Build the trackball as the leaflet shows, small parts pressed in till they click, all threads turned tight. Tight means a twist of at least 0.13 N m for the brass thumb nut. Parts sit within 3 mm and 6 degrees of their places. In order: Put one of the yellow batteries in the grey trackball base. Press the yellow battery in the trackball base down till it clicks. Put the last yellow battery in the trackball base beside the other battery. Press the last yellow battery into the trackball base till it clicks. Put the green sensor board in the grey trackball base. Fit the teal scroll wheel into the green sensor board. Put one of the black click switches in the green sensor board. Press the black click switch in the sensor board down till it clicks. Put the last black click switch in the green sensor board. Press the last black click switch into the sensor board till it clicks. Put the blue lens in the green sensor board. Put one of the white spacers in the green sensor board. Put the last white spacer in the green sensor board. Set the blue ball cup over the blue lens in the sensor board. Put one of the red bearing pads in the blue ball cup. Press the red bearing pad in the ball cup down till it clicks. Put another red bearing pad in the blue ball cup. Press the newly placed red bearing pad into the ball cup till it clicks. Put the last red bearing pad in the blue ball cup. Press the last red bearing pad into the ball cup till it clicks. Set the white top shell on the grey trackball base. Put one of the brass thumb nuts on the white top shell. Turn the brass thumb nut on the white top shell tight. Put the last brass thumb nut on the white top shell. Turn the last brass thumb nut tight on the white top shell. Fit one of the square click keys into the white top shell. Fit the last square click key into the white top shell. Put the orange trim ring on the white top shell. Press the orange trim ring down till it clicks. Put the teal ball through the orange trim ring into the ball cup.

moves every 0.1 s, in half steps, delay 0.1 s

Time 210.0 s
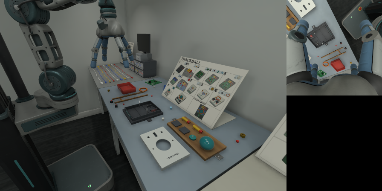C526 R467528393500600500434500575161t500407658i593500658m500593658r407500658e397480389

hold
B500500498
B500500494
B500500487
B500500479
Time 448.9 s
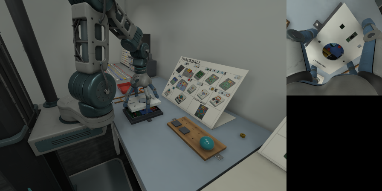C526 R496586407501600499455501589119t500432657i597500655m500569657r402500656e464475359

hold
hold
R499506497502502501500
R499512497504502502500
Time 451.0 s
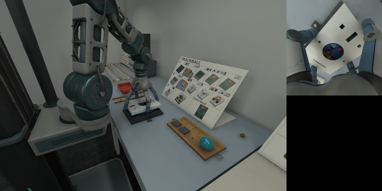C526 R496589406501600501457499590119t500432657i597500656m500570657r402500656e465477360

R498512499
R499522497
R501526498
R499522497
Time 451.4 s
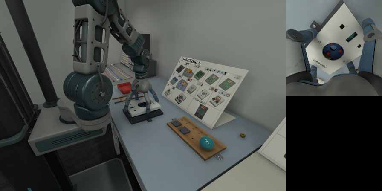C526 R496592406501600501456499590119t500432657i597500656m500570657r402500656e466477361

R499514497
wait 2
Rt500510500m500483500
Rt500503500m500494500
Rt500499500m500501500
Rt500497500m500503500
Rt500495500m500504500
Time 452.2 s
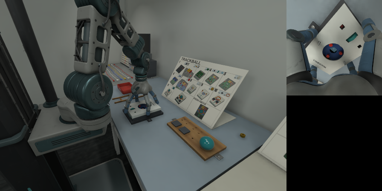C526 R496594406501600501456500590121t500432657i597500656m500571657r402500656e467478363

Rt500491500i512500494m500507500r488500493
Rt500494500i518500490m500505500r487500492
Ri515500491m500502500r478500484
R502496501i514500490m500499500r484500488
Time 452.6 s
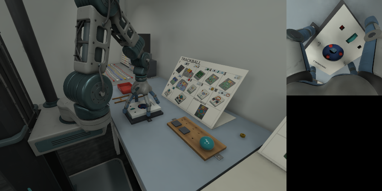C526 R496594406501600501457499590135t500424657i607500651m500577657r394500651e467478363

R502480501i511500491r489500491
R500462500i509500493r495500496
R500454500
R500458500
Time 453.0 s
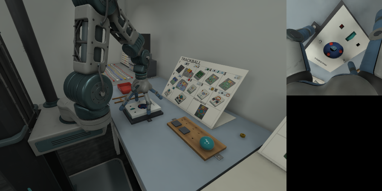C526 R496590406501600501457499590135t500423657i621500640m500577657r378500639e465477361

R500474500i501500499r499500499
hold
hold
hold
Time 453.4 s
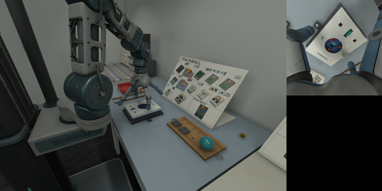C526 R496584406501600501457499590135t500423657i624500638m500577657r376500638e463476357

Rt500499500i499500501m500501500r501500501
Rt500495501i492500507m500505501r508500507
Rt500489501i481500514m500511501r519500514
Rt500486500i474500516m500514500r526500517
Rt500489500i477500513m500512500r523500514
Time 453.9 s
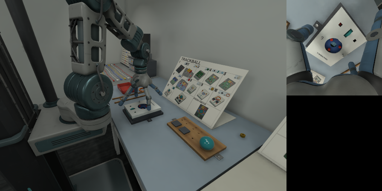C526 R496584406501600501457499590146t500418658i617500645m500582658r383500644e463476357

hold
Rt500498500r507500503
hold
hold
